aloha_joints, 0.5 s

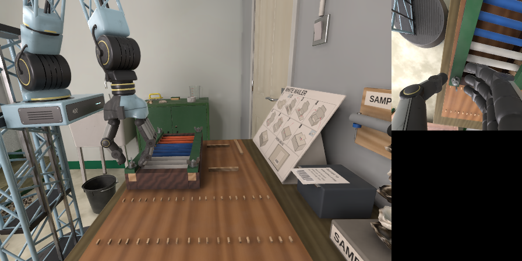R joints 32 24 -5 134 5 21 -45, 427 -268 103, 0 0 -100, 100 7 0, 39, tips 0 -33 176, 30 29 178, 0 29 178, -30 29 178. Torso joints 566. Camera 596 -820 322, 3 96 -27, 100 -4 -5
[0.556, 0.425, -0.082, 2.343, 0.088, 0.374, -0.779, 0.25, 0.000, -0.033, 0.176, 0.030, 0.029, 0.178, 0.000, 0.029, 0.178, -0.030, 0.029, 0.178, 0.566]

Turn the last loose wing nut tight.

[0.558, 0.425, -0.081, 2.342, 0.088, 0.376, -0.781, 0.20, 0.000, -0.026, 0.176, 0.030, 0.025, 0.179, 0.000, 0.025, 0.179, -0.030, 0.024, 0.178, 0.566]
